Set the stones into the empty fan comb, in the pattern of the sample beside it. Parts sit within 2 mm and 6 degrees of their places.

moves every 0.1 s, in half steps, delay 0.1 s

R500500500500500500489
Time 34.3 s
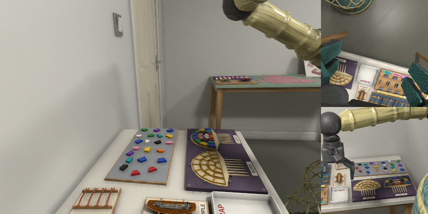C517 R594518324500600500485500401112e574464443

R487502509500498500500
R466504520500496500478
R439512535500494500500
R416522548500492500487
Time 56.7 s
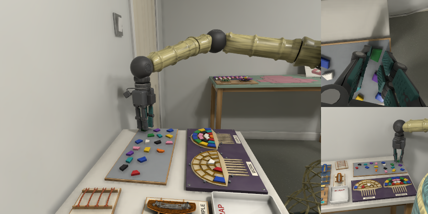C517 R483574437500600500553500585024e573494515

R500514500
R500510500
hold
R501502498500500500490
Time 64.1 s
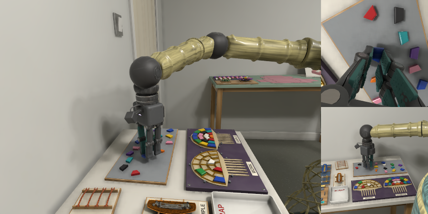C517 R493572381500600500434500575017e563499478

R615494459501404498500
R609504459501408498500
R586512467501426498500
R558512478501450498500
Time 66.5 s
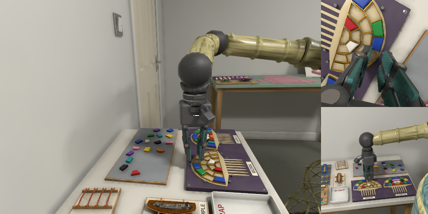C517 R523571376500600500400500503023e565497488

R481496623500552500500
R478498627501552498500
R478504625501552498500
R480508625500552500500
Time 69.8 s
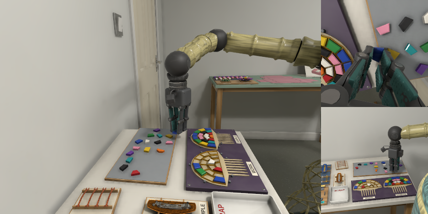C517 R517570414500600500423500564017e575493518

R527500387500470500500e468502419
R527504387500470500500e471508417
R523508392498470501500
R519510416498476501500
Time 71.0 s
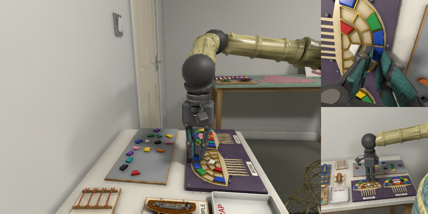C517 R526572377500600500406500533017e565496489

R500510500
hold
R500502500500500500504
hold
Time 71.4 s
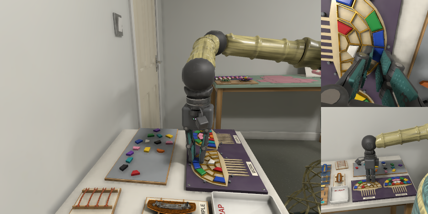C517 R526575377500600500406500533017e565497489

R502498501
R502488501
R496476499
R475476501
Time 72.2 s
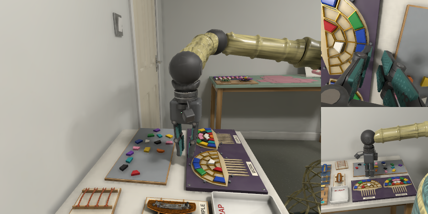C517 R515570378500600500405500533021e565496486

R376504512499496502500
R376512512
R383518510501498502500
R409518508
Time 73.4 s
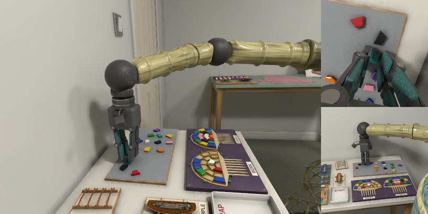C517 R474574381500600500404500529021e561506464

R501510498
hold
R502500501500500500490
R500500500
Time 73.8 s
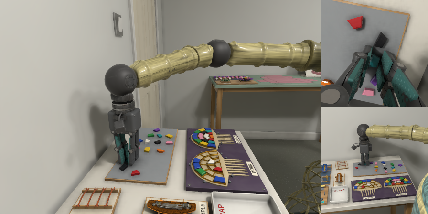C517 R474577381500600500404500529021e561508464

hold
hold
R500498500
R500486500
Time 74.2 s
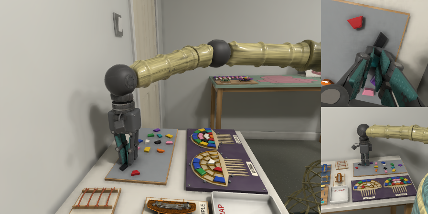C517 R474577381500600500404500529015e561508464

R505474497500502500500
R525474490500518500500
R549482480500538500500
R572484470500558500500e508444525
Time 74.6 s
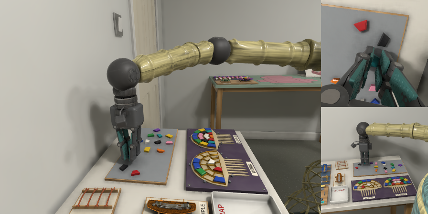C517 R478573379500600500408500538015e561505465

R589484462498570499500e513406512
R600486459498576499500e524376496
R600490461499578498500e531376479
R600494461499580498500e529400477
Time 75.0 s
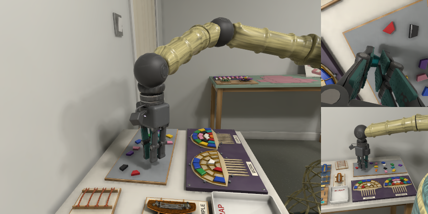C517 R497570372499600500439499579015e564486468

R605496458499582498500e526422480
R607500459499584498500
R605502458499584498500
R605506456499582498500
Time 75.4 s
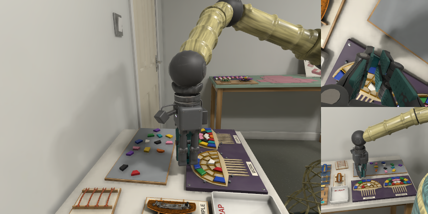C517 R519570364499600500496500600015e571467463

R584508465501566498500e519460468
R558508477501546498500e512478478
R528506487499524498500e505492489
Re501498496
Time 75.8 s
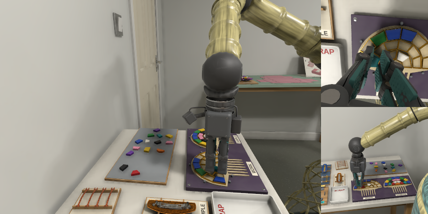C517 R536572357500600500538500593015e575458457

R500498500500502500500
R500500500
hold
R500500500
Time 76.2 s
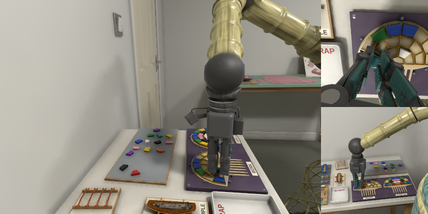C517 R536572357500600500540500592015e575457456

hold
hold
R500504500
R500508500
R500510500
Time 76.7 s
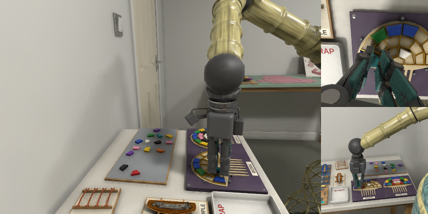C517 R536573357500600500540500592015e575457456

R502506501
R502504501
R500500500500500500510
R500500500500500500506
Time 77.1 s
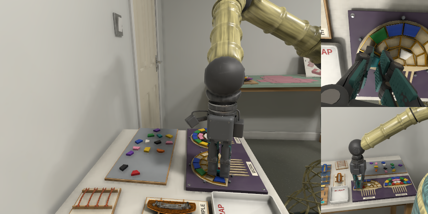C517 R536574357500600500540500592015e575458456

hold
R500500500
R500494500
R500482500
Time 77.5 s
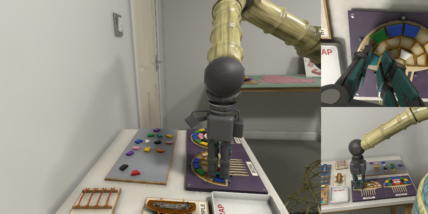C517 R536574357500600500540500592021e575458456

R489476501500496500500
R465480507500488500500
R434490513500476500500
R402494517500466500500
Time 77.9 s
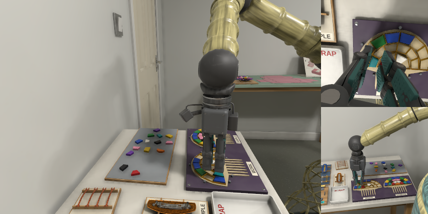C517 R531570358500600500534500594021e575458457

R383498520500458500500
R378504521500456500500
R380512521501456502500
R378518521501456502500
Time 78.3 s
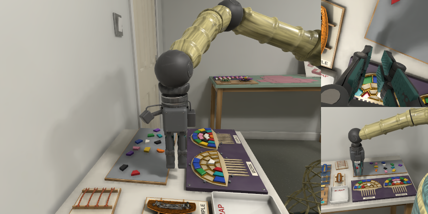C517 R506570362501600500503500600021e569472459

R393520518499462502500
R422520514499472502500
R454514508501482502500
R481506503
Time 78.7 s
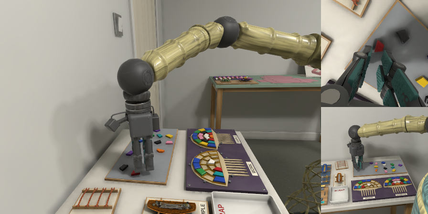C517 R486574365501600500478501598021e565487453

hold
R501500498499500502500
hold
R501502498
R500510500
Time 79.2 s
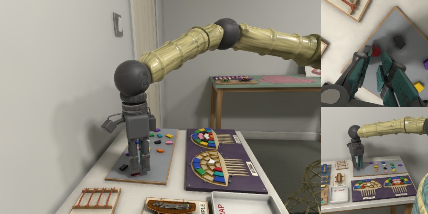C517 R484574366500600500477500597021e564489452

R500516500
R501514498
R501508498
hold
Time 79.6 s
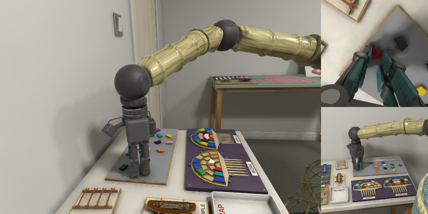C517 R484577365500600500477500597021e564491452

R502500501500500500491
hold
R500498500
hold
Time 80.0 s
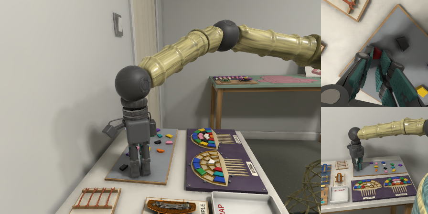C517 R484577365500600500477500597015e564491452

R500494500
R500482500
R506474502500490500500
R518478503500468500500
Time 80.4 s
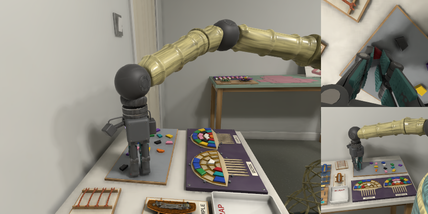C517 R484575365500600500477500597015e564490452

R534486503500442500500
R548490507500416500500
R556490509500400500500e503482549
R560490508500396500500
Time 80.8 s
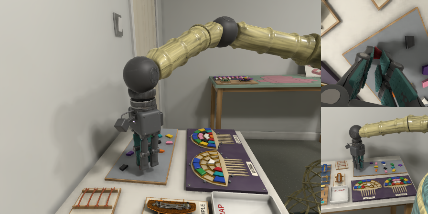C517 R491572366500600500440500580015e564487458

R560492508501396498500
R560494508501392498500
R560496508501394498500
R562498507501394498500
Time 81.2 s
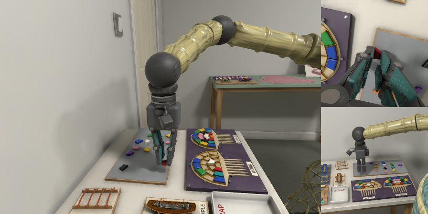C517 R504570368499600500401499513015e565485469

R560498508500392500500
R559500510500394500500
R560502508501394498500
R560504508502392499500
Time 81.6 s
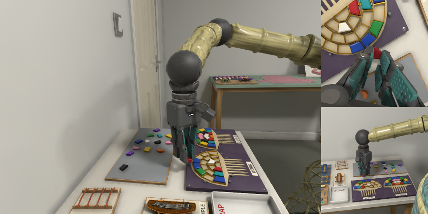C517 R517570370499600499421499438015e565486479

R561506506501394498500
R560508508501396498500
R554508508500406500500
R540506505500430500500
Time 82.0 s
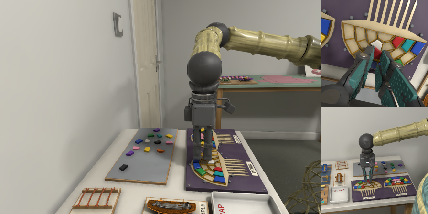C517 R531571373499600500498500400015e566490487

R524506502501458498500
R508504500501482498500
hold
hold
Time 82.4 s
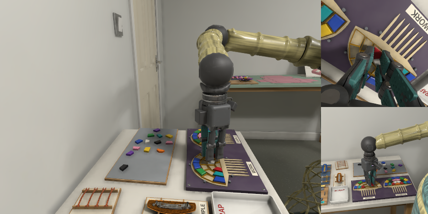C517 R536572373500600500525500403015e566491488

hold
R500502500
R500506500502502501500
R500508500
R501506498
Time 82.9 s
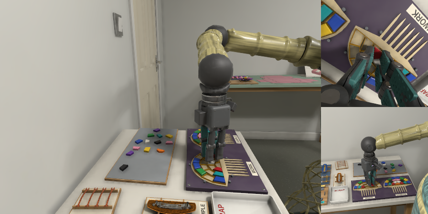C517 R536573373500600500525500403015e566491488

R500504500
R500502500500500500509
hold
hold
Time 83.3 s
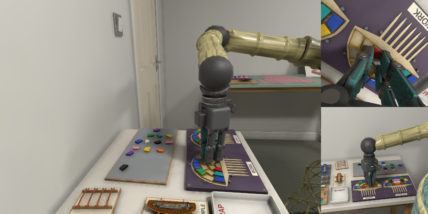C517 R536574373500600500524500403017e566491488

hold
R502498501
R502488501
R497476503
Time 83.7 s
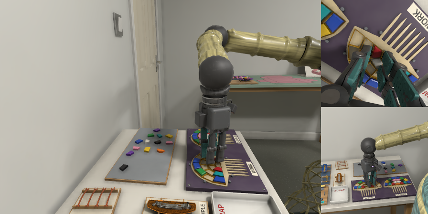C517 R536573373500600500524500403024e566491488

R483478516
R466486534500502500500
R445494557
R430494574498504499500
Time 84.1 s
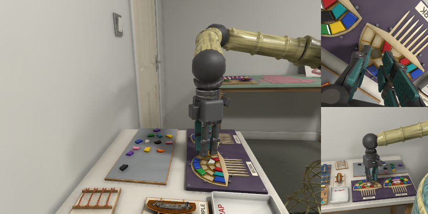C517 R530569378500600500523500403024e567490490

R424496579
R422500580500504500500
R423504578
R422504580502504501500
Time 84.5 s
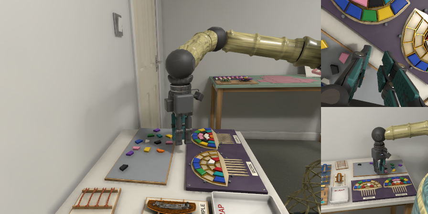C517 R514569395500600499521499402024e569492500

R424506581
R424508579501504502500
R422514580
R426516575500502500500
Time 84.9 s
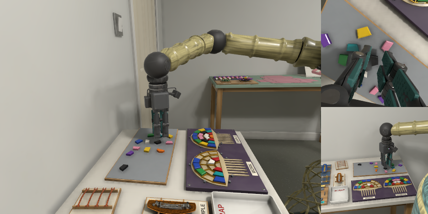C517 R497571412500600500518500402024e570495506

R442514559500502500500
R463510537501502502500
R485506517501502502500
R496502505
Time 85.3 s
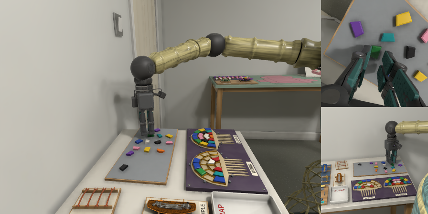C517 R485573424500600500517500401024e570498508

hold
hold
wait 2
R501508498
R501516498
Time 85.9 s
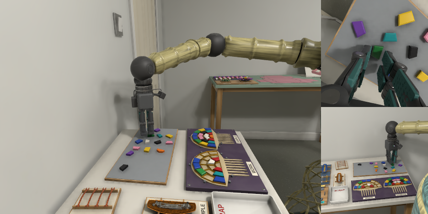C517 R485574424500600500517500401024e570499508

R501516498
R500510500
hold
R500500500500500500490
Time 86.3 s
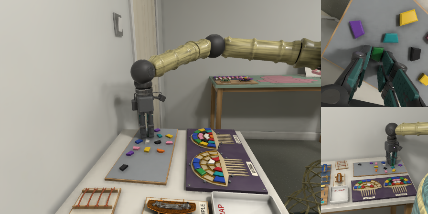C517 R485577424500600500517500401024e570500508

hold
hold
hold
R501496498
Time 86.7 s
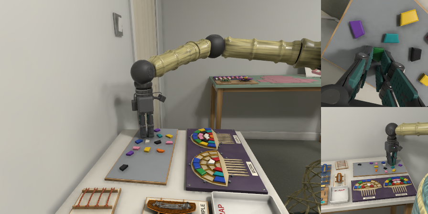C517 R485577424500600500517500401017e570500508

R501486498
R503474497500504500500
R516476488500524500500
R530484473500546500500
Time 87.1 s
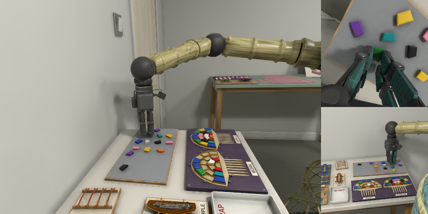C517 R486573423500600500513500401017e570499508

R543488456500566500500e505436481
R552486448500582500500e509392459
R557486445500588500500e512396456
R556490447498588499500
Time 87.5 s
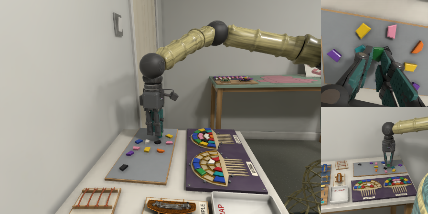C517 R496571414499600501462500408017e571485504

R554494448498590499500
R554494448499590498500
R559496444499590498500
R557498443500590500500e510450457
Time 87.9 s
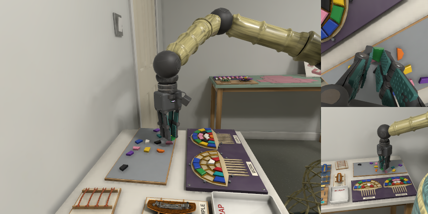C517 R508570403500600500412500452017e573473497

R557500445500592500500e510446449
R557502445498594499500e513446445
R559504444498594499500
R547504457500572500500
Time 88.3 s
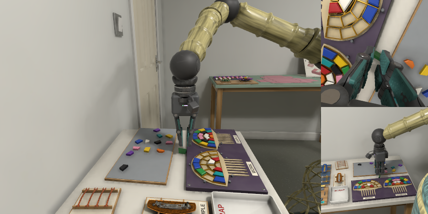C517 R520570391499600500402500518014e576461486

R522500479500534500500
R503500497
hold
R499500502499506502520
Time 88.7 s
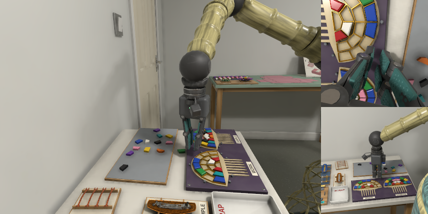C517 R525571387499600500409499541014e577456480

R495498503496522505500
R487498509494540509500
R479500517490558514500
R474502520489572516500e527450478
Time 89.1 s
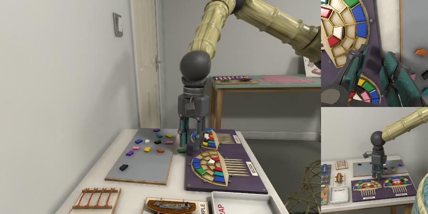C517 R523571388494600497420497560034e579453480

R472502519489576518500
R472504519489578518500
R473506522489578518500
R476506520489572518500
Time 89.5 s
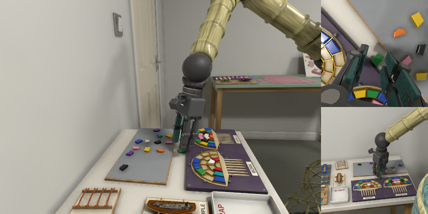C517 R517572393480598497466496594034e584443473

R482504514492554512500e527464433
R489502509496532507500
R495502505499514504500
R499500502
